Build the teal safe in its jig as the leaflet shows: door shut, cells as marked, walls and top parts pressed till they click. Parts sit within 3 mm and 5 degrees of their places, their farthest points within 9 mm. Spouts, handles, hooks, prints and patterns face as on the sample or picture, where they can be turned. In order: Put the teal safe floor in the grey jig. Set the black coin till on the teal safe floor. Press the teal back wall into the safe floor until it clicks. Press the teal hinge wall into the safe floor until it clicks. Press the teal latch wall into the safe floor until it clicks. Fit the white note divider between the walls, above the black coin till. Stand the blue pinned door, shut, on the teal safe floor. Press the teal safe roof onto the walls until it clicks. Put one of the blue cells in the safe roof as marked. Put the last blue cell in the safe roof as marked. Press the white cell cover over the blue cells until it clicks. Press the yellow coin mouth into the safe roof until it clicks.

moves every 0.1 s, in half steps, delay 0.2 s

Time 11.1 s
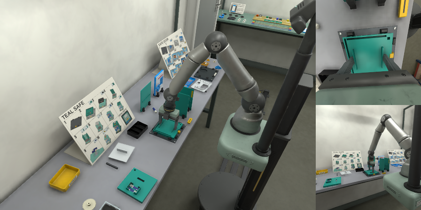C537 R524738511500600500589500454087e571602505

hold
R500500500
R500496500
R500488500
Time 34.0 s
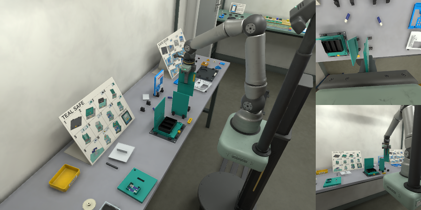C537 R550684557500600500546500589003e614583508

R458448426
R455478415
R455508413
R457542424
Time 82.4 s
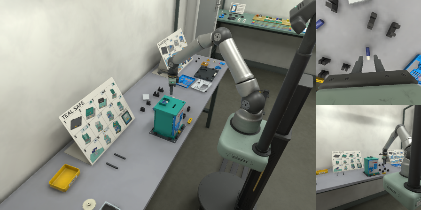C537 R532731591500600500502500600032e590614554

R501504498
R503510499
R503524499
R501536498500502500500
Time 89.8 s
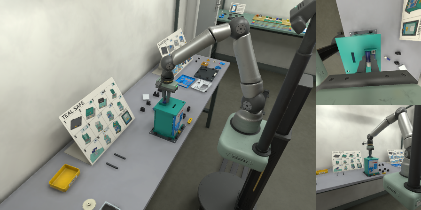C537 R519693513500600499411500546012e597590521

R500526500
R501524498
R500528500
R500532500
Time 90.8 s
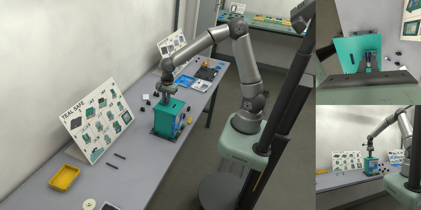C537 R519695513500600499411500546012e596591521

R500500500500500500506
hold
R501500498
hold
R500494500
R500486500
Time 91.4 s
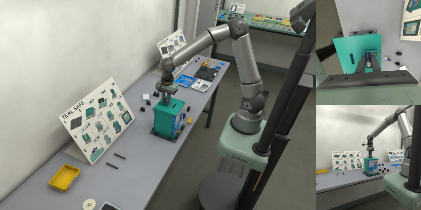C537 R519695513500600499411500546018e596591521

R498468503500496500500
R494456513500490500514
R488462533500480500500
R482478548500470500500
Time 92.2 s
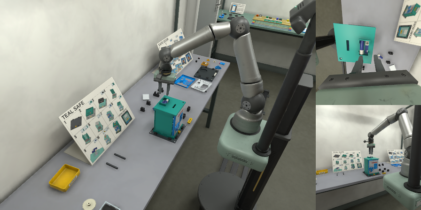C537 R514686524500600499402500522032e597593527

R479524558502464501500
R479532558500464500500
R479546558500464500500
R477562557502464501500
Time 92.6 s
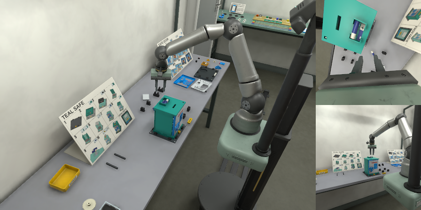C537 R510691537500600499400500493032e593600538

R480580549502468501500
R484594539502474501500
R487600530502482501500
R492600519500488500500
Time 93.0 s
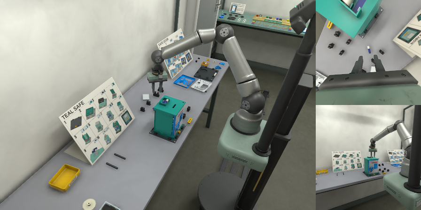C537 R505706549500600500405500468032e586611549

R498588511500492500500
R499572504
R500546500
R499522502
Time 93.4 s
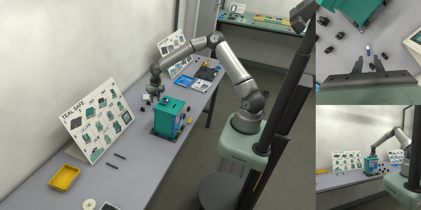C537 R504727553500600500409500460032e580621554

R500506500
hold
hold
R500504500
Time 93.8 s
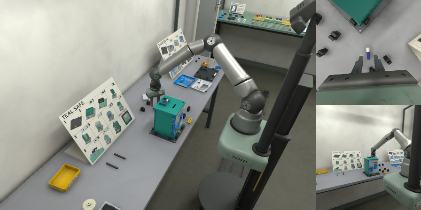C537 R504732553500600500408500460032e579623554

R500510500
R500524500
R500536500
R499542502
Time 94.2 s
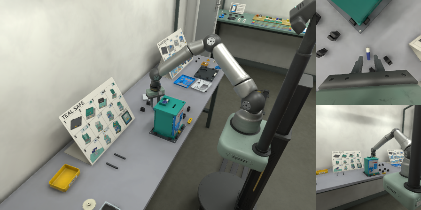C537 R504734553500600500408500460032e578624554

R500538500
R502526501e494516508
R502516501e499512509
hold
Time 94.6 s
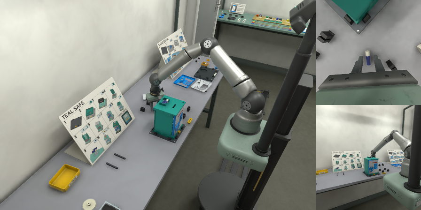C537 R504742553500600500408500460032e576628556

hold
R500500500500500500468
R500500500
hold
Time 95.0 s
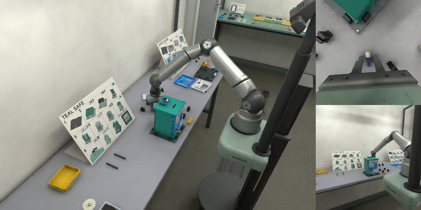C537 R504743553500600500408500460020e576629556

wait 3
R500494500
R500486500
R500466500
R501444498
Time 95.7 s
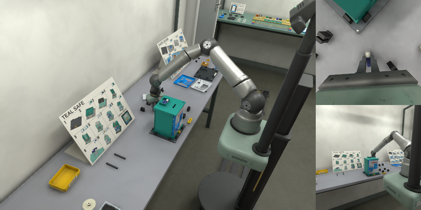C537 R504742553500600500408500460012e576628556

R502422494500502500500
R502408489500506500500
R504402486500510500500
R506402480500514500500
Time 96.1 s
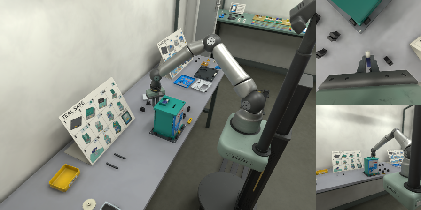C537 R504728552500600500408500461012e581619553

R508406469500520500500
R511410462498526499500
R515420455498530499500
R516432451501534498500
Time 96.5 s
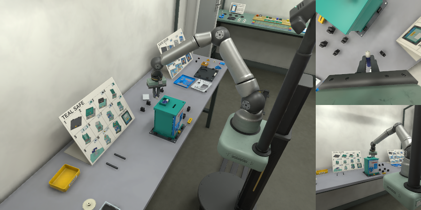C537 R506707546499600500404500473012e588607544

R515446448501534498500
R515458448498534499500
R514466449500534500500
R515470448500534500500
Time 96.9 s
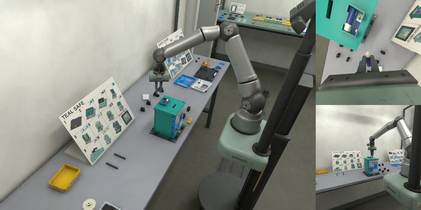C537 R509693535500600500400500499012e593598534

R515472448500536500500
R516478451500536500500e515480469
R515486452500534500500
R514496454498530499500
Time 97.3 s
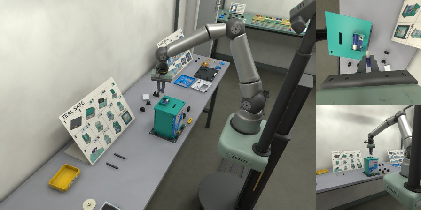C537 R512686524500600501404500526012e596592525

R510514466498520499500
R504528483500512500500
R502526494
R501516498
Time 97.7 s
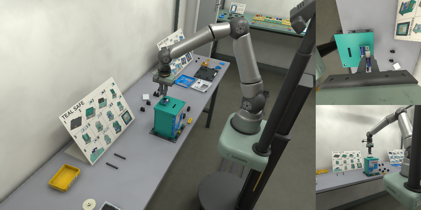C537 R515687515500600500410500544012e596591521

hold
R499502502
hold
hold
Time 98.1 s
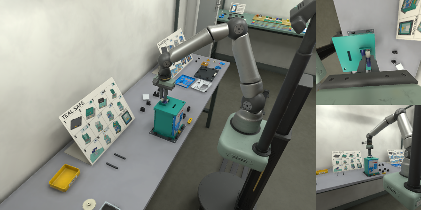C537 R515690515500600500411500546012e596591522

R500504500
R500508500
R500510500
R500512500
hold
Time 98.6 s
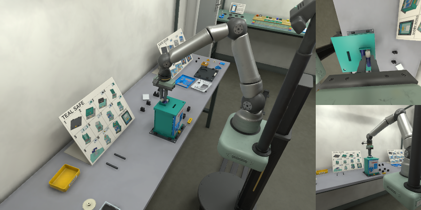C537 R515691515500600500411500546012e595592522

hold
hold
R500506500
R500510500
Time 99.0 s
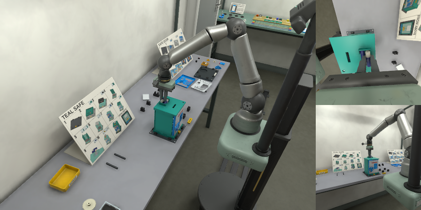C537 R515693515500600500411500546012e595592523

R500506500
R500504500500500500510
R500504500500500500506
hold
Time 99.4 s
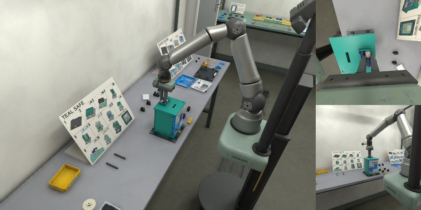C537 R515693515500600500411500546020e594592523

hold
R500502500
R500492500
R500480500
R500480500
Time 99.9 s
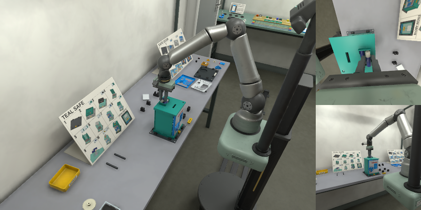C537 R515693515501600500411501546018e595592523

R500488500
hold
R500498500
R500500500500500500482
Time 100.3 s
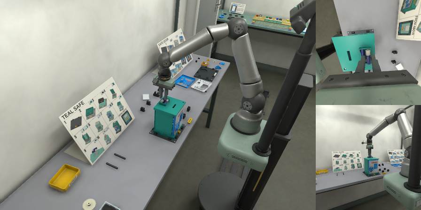C537 R515689515500600500411500546018e596591522

hold
R500500500
hold
R500502500
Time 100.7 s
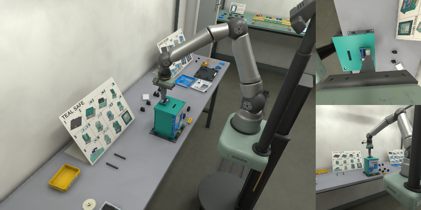C537 R515689515500600500411500546000e596591522

R500510500
R500518500
R500520500
R500522500
R500522500
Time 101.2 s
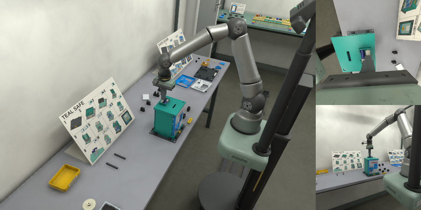C537 R515691515500600500411500546000e595592522

R500522500
R500526500
R502530501
R502532501
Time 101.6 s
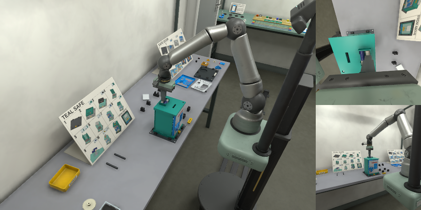C537 R515693515500600501411500545000e594592523

hold
hold
hold
R502520501
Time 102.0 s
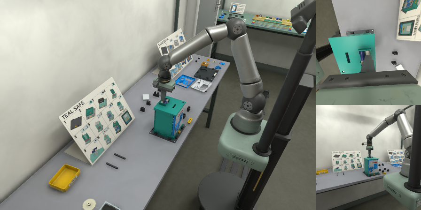C537 R515693515499600501411499545000e594592523

R502510501
R500502500
R500494500
R500488500
R501482503
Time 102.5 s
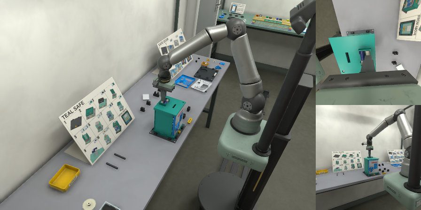C537 R515693515500600500411500545000e595592522

R496474514500498500500
R487466530500494500540
R480482556500488500540
R469504580500482500540
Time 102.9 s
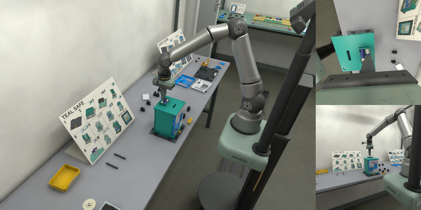C537 R514688517500600500410500544000e596591522

R464524594500478500531
R464536594500478500500
R465542592500480500500
R465546592500480500500
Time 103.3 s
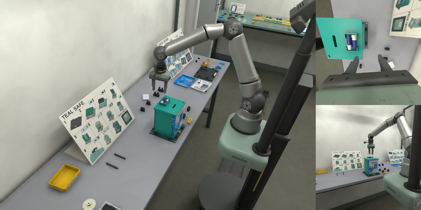C537 R508690535500600500405500531065e590599534

R465550592502480501500e470558559
R467550591501480503500
R466552588499480502500
R466554588502480501500
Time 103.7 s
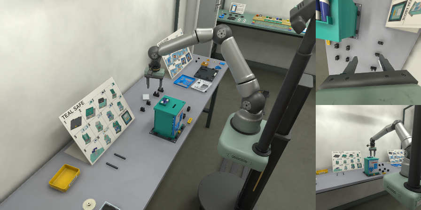C537 R500700555501600500401501516065e584612547

R465558585502480501500
R468562582502482501500
R470568578502484501500
R473572571500484500500
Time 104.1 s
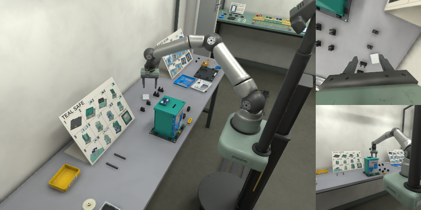C537 R493712575500600500400500500065e576628556

R480570552500488500500
R486562532502492501500
R493540514
R497522505
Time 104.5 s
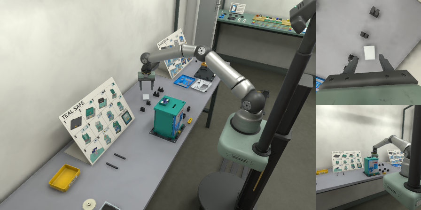C537 R488728589501600499401501490065e569644560

hold
hold
hold
R501504498
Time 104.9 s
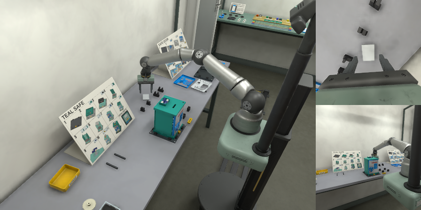C537 R488732590500600500401500489065e568646560

R501510498500502500500
R500522500500504500500
R500534500500506500500
R500540500
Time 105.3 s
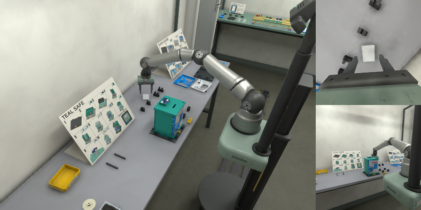C537 R488735590500600500400500491065e568647560

R498538499500502500500
R498528499
R500514500
hold
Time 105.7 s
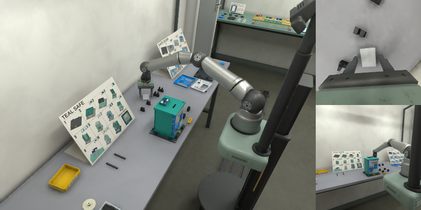C537 R488743590500600500400500493065e567651561

R500502500
R500500500500500500460
R500500500500500500460
R500500500500500500460
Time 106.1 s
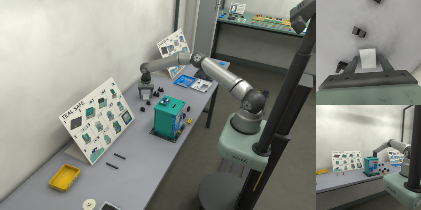C537 R488743590500600500400500493044e567652561

R500500500500500500490
R500500500500500500490
R500500500500500500490
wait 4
R500494500
R501484498
R504464491500502500500
R508442481500504500500
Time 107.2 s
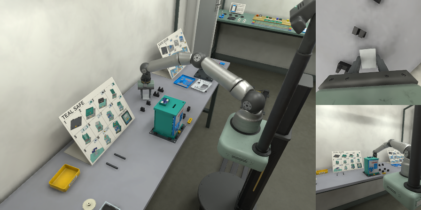C537 R488742590500600500400500493044e567650561

R514426464498508499500e526438493
R522420445497512498500e533428490
R527422434497514498500
R530426426497516498500
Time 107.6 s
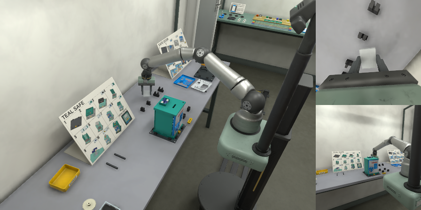C537 R490729584500600500400500498044e572637559

R532430423495516497500
R533432421495516497500
R531436420497516498500
R531438417497518498500
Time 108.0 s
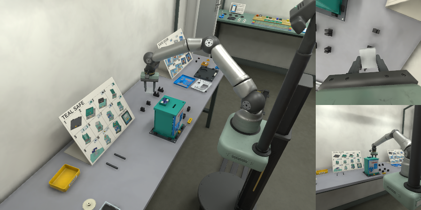C537 R497712567502600497400502509044e580620552

R532440416495518497500
R535440415495518497500
R535442415495518497500
R534444412496518495500
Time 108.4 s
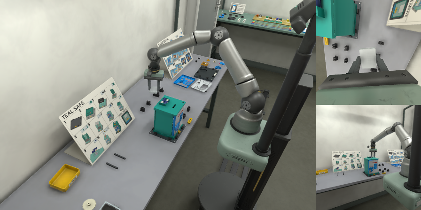C537 R504699549503600495403504523044e587606542

R534448412496518495500
R535454411496518495500
R533468417498516496500
R530486426498514496500
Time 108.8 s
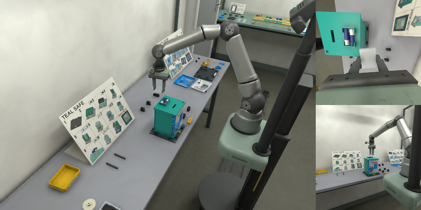C537 R511687529504600492407507536044e594595530

R520512451497510498500
R509532475498506499500
R502532489
R501518496
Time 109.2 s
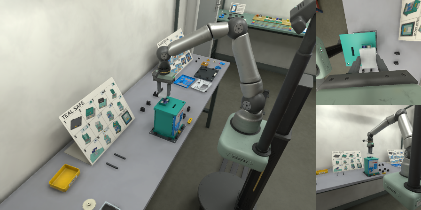C537 R517686515505599490411509545044e596592525

R502508501
hold
hold
hold
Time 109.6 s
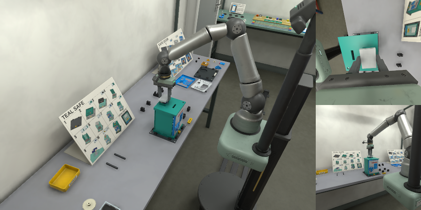C537 R517690514506599490411510545044e595593526

R499502502
R500506500
R500508500
R500508500
R501504498
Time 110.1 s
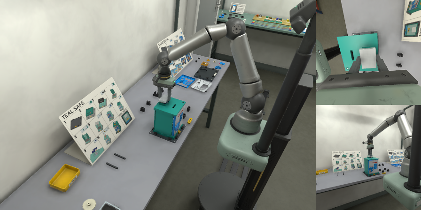C537 R517691514505599490411510545044e595593526

R502502494
R501504496503500502500
R501506498508500506500
R500508500512500508500
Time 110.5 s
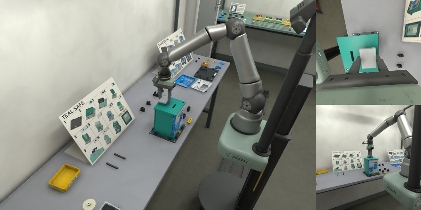C537 R517692514505599491411509545044e595593525

R500506500513500509500
R500504500510500507500
hold
hold
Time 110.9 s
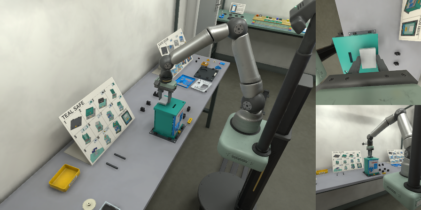C537 R517693514499600499411500546044e596591521

hold
R500502500
R500506500
R500512500
R500516500
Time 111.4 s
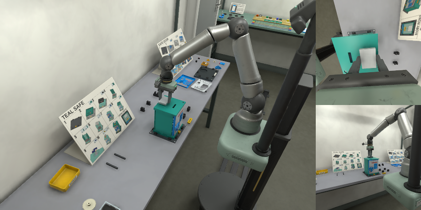C537 R517693514499600500411499546044e596591521

R500522500
R502528501
R499530502500500500500
hold
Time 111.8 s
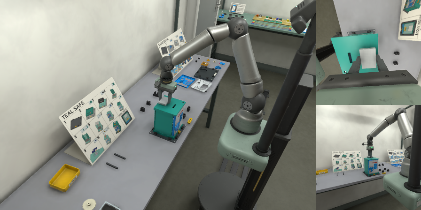C537 R517694514500600500411500546044e595591522

R502522501
R500514500e502504508
R500506500
R500498500
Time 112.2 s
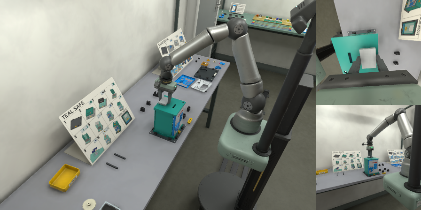C537 R517694514500600500411500546044e596591522

R500496500
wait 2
R499498502
R499502502500500500511
R500502500
